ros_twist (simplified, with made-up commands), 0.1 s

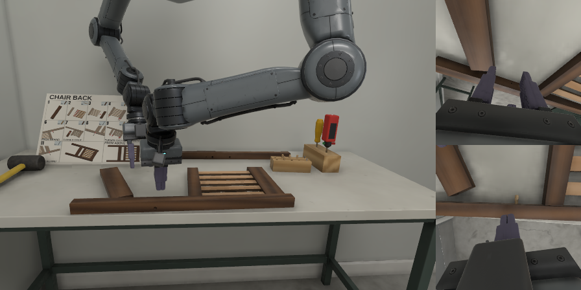R -48 32 80, 13 24 -96, 88 -47 0, 0. L -15 173 91, -14 -28 -95, 90 -43 0, 43. Base. Camera -413 -492 349, 72 65 -25, 67 -74 4

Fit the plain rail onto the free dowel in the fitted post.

right_twist: {linear: {x: 0.000, y: 0.000, z: 0.000}, angular: {x: 0.00, y: 0.00, z: 0.00}}
right_gripper: {position: 0.005}
left_twist: {linear: {x: -0.035, y: 0.238, z: 0.004}, angular: {x: 0.48, y: -0.20, z: 0.23}}
left_gripper: {position: 0.083}
cmd_vel: {linear: {x: 0.000, y: 0.000}, angular: {z: 0.00}}
